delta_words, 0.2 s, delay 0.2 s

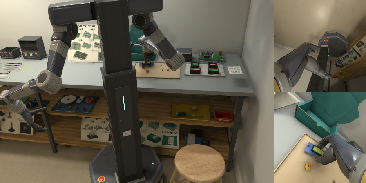R 25 714 1669, 0 100 0, 17 0 99, 32, tips 15 24 124, 24 70 125, 6 71 126, -10 40 66, -21 39 59. L -577 797 1131, 77 38 52, 7 -85 52, 96, tips 15 12 123, 21 -106 124, 4 -106 125, -13 -107 122, -28 -104 102. Base. Camera 1545, -3 50 87, 100 6 0

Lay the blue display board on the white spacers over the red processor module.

R right 0 close 19t500506501i500493500m500497499r500500500l500500500 L right 0 tipaway 0 B500500500
